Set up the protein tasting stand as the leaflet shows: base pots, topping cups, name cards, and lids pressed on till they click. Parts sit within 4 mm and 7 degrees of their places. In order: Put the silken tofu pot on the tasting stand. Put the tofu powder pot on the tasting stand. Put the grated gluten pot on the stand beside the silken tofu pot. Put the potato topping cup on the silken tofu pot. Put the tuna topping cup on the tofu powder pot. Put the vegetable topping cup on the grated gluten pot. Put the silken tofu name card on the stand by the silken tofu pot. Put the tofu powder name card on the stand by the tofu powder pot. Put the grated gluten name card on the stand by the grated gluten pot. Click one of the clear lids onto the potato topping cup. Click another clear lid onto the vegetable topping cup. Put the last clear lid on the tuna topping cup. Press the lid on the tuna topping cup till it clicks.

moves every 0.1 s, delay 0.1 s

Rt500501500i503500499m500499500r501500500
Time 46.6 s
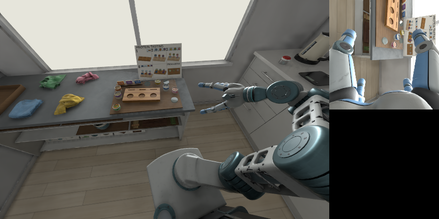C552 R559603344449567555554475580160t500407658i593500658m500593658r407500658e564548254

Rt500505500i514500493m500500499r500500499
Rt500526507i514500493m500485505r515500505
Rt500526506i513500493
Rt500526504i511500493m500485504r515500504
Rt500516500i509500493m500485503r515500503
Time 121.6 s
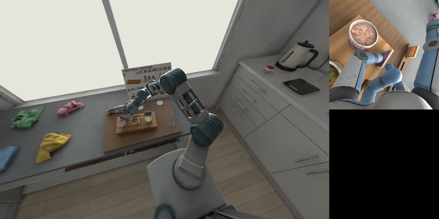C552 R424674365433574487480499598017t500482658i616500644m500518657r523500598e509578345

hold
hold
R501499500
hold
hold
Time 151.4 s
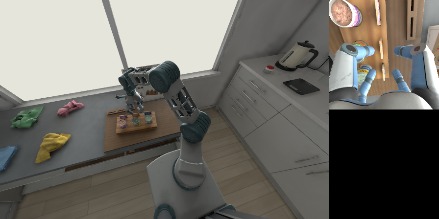C552 R446662374500600499562501578069t500456657i544500657m500544657r456500657e499565335

R500519547501503500500
R500519540501503500500
R499518528501502500500
R499514516501501500500
R499507507
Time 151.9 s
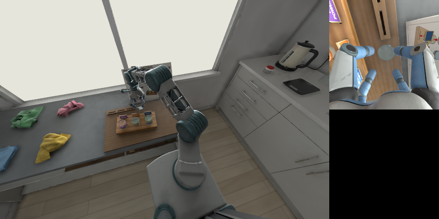C552 R446672395500600499565501576069t500456657i544500657m500544657r456500657e493576348

hold
hold
hold
R500512500501501500500e500508501
R499525500
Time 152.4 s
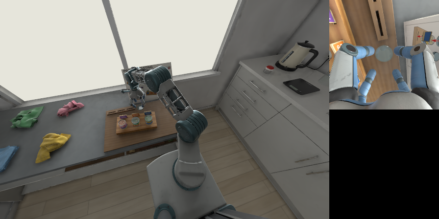C552 R446673396500600500566500575069t500456657i544500657m500544657r456500657e492578349

R500529500
R500524500
R500514500
hold
R500500500
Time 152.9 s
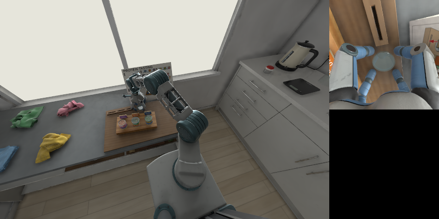C552 R446684396500600500566500575069t500456657i544500657m500544657r456500657e490584351

hold
Rt500505500i495500500m500495500r504500500
Rm500490500
Rt500505500m500495500r504500500
Rt500505500i495500500m500495500r504500500
Rt500505500i495500500m500497500r504500500
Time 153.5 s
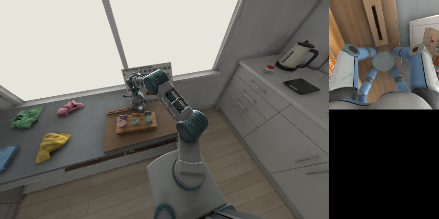C552 R446684396500600500566500575057t500461657i539500657m500537657r460500657e490584351

Rr504500500
Rt500501500i499500500m500499500r501500500
Rt500504499i496500499m500494498r505500499
Rt500507497i491500497m500489496r509500497
Rt500509497i488500496m500486495r512500496
Rm500487496
hold
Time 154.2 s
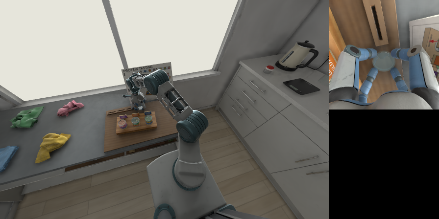C552 R446684396500600500566500575052t500465657i535500657m500536657r463500657e490584351

hold
R500488500
R499475497
R494466487
R488465475500499500500
R483470464
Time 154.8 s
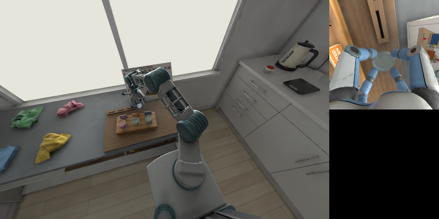C552 R444674392500600500566500575052t500465657i535500657m500536657r463500657e491576346

R480476457
R478482454499499500500
R477486453
R478488452
R478489452500499499500e492494478
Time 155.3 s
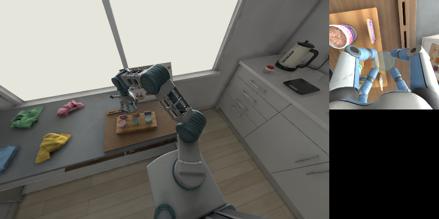C552 R433663369500600500565500576052t500465657i535500657m500536657r463500657e489567333

R478492454
R480496457499499500500
R485503467
R490507478
R495506490
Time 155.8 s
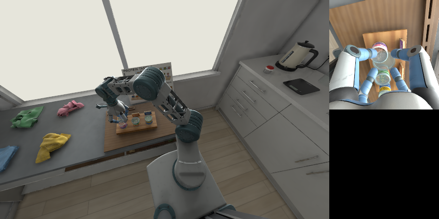C552 R424661349500600500564500577052t500465657i535500657m500536657r463500657e485566326

R498503497
hold
hold
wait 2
R501501500
R502503500
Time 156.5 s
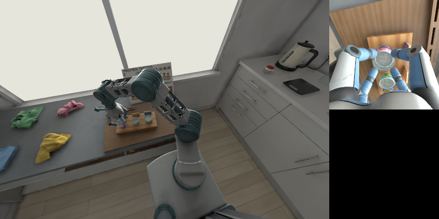C552 R422662346500600500564500577052t500465657i535500657m500536657r463500657e484566325

R503505501
R502505501
R501505500
R500505500
R500506500
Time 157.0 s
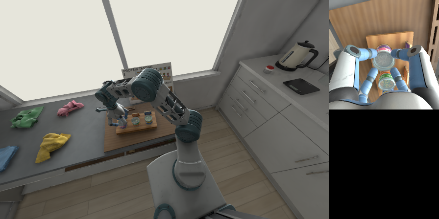C552 R423665346500600500564500577052t500465657i535500657m500536657r463500657e484567325

R500500500t500505498i492500497m500495498r508500498
Rt500504499i494500498m500501501r505500499
hold
Rt500505499i493500498m500498500r501500500
Rt500507498i490500497m500495499r504500499
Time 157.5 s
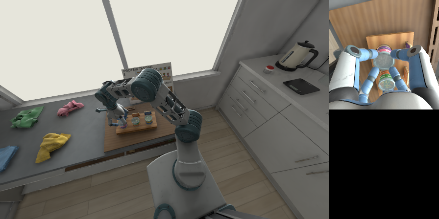C552 R423665346500600500564500577045t500466657i533500656m500530656r469500655e484567325

Rt500508498i489500497m500494498
Rt500507498i490499497
Rt500505498i493499498m501497499r501499500
R501499500t500504499i495499499m501498500r500499501
R501496500i496499499m501499500r499499501
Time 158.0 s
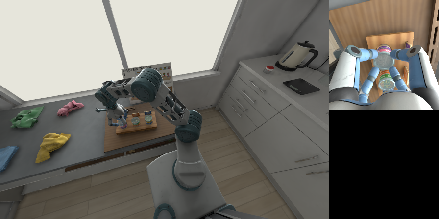C552 R423665346500600500564500577045t500467657i533500656m500530656r469500655e484567325

R500495500t500503499i496499499m501499500r499499501
R500497500t500502500i498499500m501500500r499499501
Rt500501500i500499500m501501500r498499500
Rt500499500i501499500m501502500
Rt500501500i500499500m501500500r500500501
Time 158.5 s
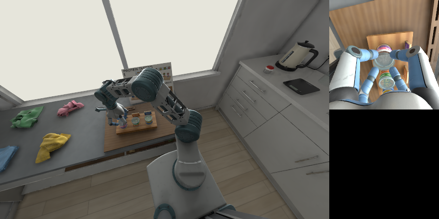C552 R423663346500600500564500577044t500468657i531500656m500532656r467500657e484566325

Rt500499501i501500501m500501501r500500501
R500499500t500496501i504500501m500503501r497500501
Rt500488501i512500501m500512501r489500501
Rr490500500
Rt500492500i509500500r492500500
hold
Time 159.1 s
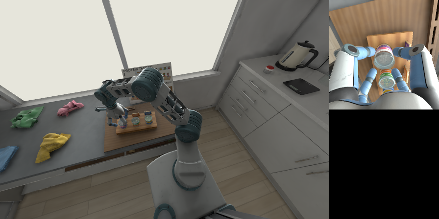C552 R423663346500600500564500577065t500457658i542500657m500542658r458500658e484566325

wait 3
R501500500
R501500501
R501501501
R501504501
R501506501
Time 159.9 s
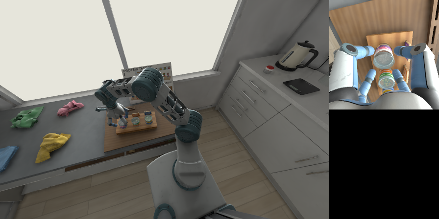C552 R424663347500600500564500577069t500456658i544500657m500544658r456500658e484566325

R500507500
R499507500
R499505500
hold
hold
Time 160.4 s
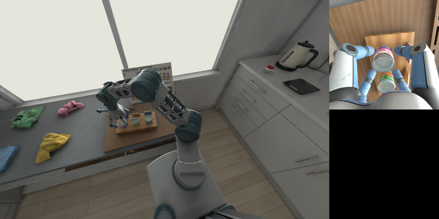C552 R423666347500600500564500577069t500456658i544500657m500544658r456500658e483567325

R500501499501500500500t500503500i498500500m500497500r503500500
R499503499t500503499i497500499m500496499r504500499
R498502499t500506498i492500498m500491498r509500498
R497501500t500501500i499500500m500498500r502500500
R497500500t500503500i495500500m500495499r505500499
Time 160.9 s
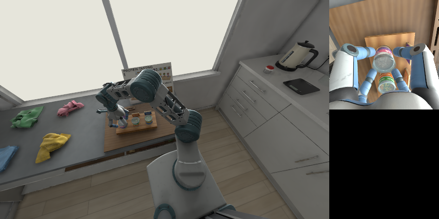C552 R423667347500600501564499577060t500460656i540500656m500539657r461500657e483568325

Rt500506499i492500498m500491498r508500498
Rt500500501i501500501m500502501r498500501
R499500500i503500501m500504501
Rt500496501m500505501r496500501
Rt500498500
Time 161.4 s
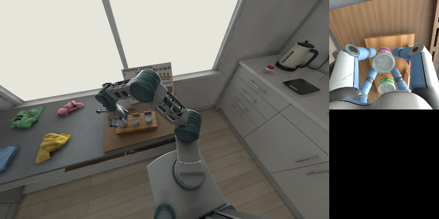C552 R422667347500600501564499577060t500461658i539500657m500539657r460500657e482568325

Rm500501500
R501499499
R502499498
R502499498499500500500r501500500
hold
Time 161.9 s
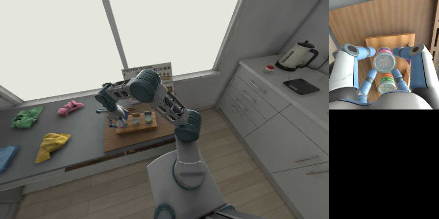C552 R422667346500600500564500577063t500459658i540500657m500541657r459500657e482568325

R500499502
R500498502
R500498501
hold
hold
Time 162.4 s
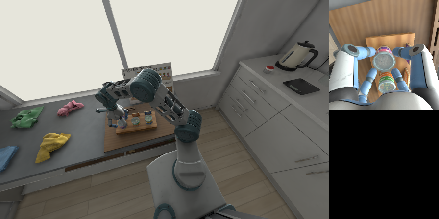C552 R422666346500600500564500577063t500459658i540500657m500541657r460500657e483568325

R501500501t500505500i495500500m500495500r505500500
hold
Rt500505500m500495500r505500500
Rt500501499m500498499r502500499
Rt500504499i494500498m500494498r507500498
Rt500507497i489500496m500489496r512500496
Rt500509497i485500495m500486496r515500495
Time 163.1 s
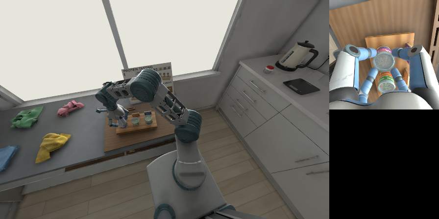C552 R423666347500600500564500577055t500463657i537500658m500537657r463500657e483568325

R500500500501500501500t500512496i481500493m500482494r520500493
Rt500512496i480500493m500481493r521500492
R500502500m500481493
R500505501t500512496i480500492
R500506500
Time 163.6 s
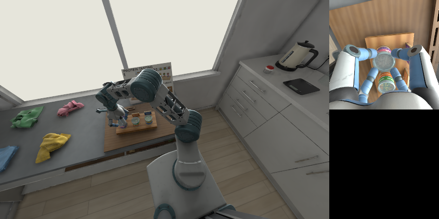C552 R423667347499600501564500577052t500464657i536500657m500536657r464500657e483567325

R500508500
R500510500
R500511501t500512496m500480493r521500492
R500500501
hold
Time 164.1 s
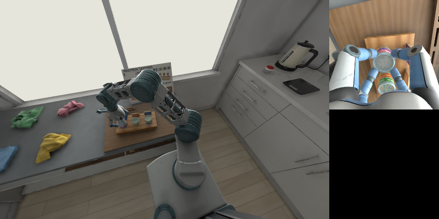C552 R422668347499600501564500577052t500465656i535500656m500535657r465500657e482568325

hold
Rt500513496i479500493m500479492
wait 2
Rt500507498i488500496m500488496r512500496
R500500500t500501500i499500500m500499500r501500500
Rt500498500i502500500m500502500r498500500
Rt500496500i504500500m500504500r496500500
Rt500491500i509500500m500510500r491500500
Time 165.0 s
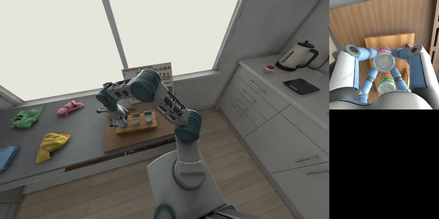C552 R423667347499600500564500577055t500463657i537500657m500537657r463500657e483568325

Rt500477500i522500500m500523500r477500500
Rt500481500m500520500r480500500
Rt500487500m500514500r486500500
Ri506500500m500505500
hold
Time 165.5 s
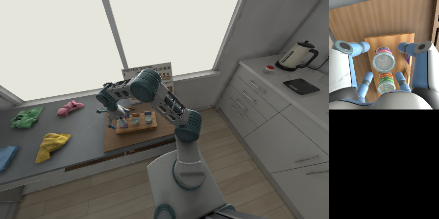C552 R423667347499600501564500577097t500442657i557500657m500558657r442500657e483568325

R500499500
hold
R500498500
R500496500
R500491500
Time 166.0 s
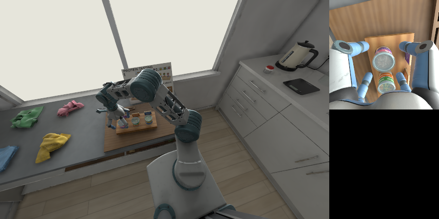C552 R423667347499600501564500577099t500441657i559500657m500559657r441500657e483567325

R501484500
R504473502502500503500
R512461506506500506500
R520454511508500509500
R526456514508499510500
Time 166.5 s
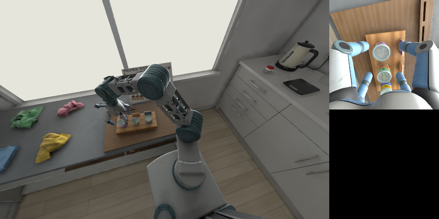C552 R426653349493600506564500577099t500441657i559500657m500559657r441500657e490561322

R526463515507500509500
R522472513506500507500
R515482509504500504500
R507493504
hold
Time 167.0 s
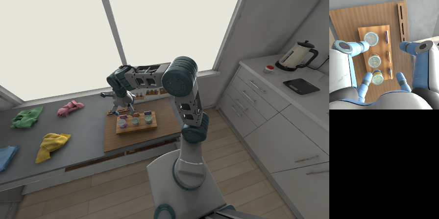C552 R436637355480597516563500577099t500441657i559500657m500559657r441500657e512552318

hold
hold
hold
hold
hold
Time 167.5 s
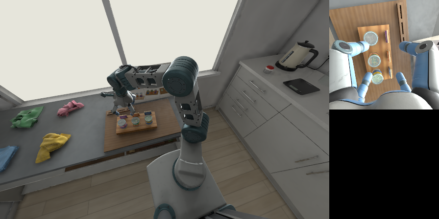C552 R436638355480597516564500577099t500441657i559500657m500559657r441500657e512552317

hold
hold
hold
hold
hold
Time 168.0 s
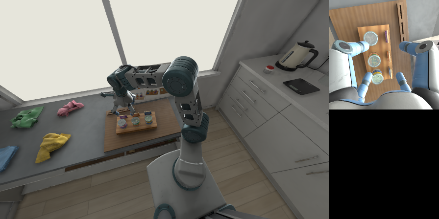C552 R436638355480597516564500577099t500441657i559500657m500559657r441500657e512552317

done
